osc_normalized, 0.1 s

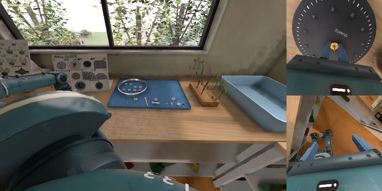R 349 -312 404, 0 0 -100, 0 -100 0, 110. L 98 679 45, 0 0 -100, -83 55 0, 23. Base. Head 45 38. Camera 90 61 489, 56 56 -62, 71 -71 0

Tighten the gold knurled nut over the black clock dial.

[0.000, 0.000, 0.000, 0.000, 0.000, 0.000, -1.00, -0.003, 0.000, -0.001, 0.000, 0.000, 0.000, 0.78, 0.000, 0.000, 0.000, 0.000, 0.000]
